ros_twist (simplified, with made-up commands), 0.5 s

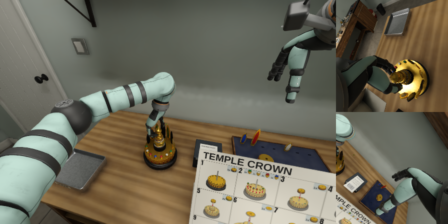R 450 -127 461, 0 0 -100, 100 0 0, 81, tips 13 -10 103, 18 89 104, 3 90 105. L 551 188 177, 29 -18 -94, 79 -51 34, 33, tips 13 -16 104, 20 -62 105, 5 -62 105. Base. Head 15 31. Camera 131 23 597, 78 22 -59, 26 -97 -2

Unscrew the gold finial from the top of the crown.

right_twist: {linear: {x: 0.000, y: 0.000, z: 0.000}, angular: {x: 0.00, y: 0.00, z: 0.00}}
right_gripper: {position: 0.081}
right_thumb: {thumb_x: 0.000, thumb_y: 0.000, thumb_z: 0.000}
right_index: {index_x: 0.000, index_y: 0.000, index_z: 0.000}
right_middle: {middle_x: 0.000, middle_y: 0.000, middle_z: 0.000}
left_twist: {linear: {x: -0.002, y: 0.000, z: -0.002}, angular: {x: -0.01, y: 0.01, z: 0.05}}
left_gripper: {position: 0.025}
left_thumb: {thumb_x: 0.001, thumb_y: -0.009, thumb_z: 0.000}
left_index: {index_x: 0.000, index_y: 0.009, index_z: 0.000}
left_middle: {middle_x: 0.000, middle_y: 0.010, middle_z: 0.000}
cmd_vel: {linear: {x: 0.000, y: 0.000}, angular: {z: 0.000}}
head: {pan: 0.00, tilt: 0.00}
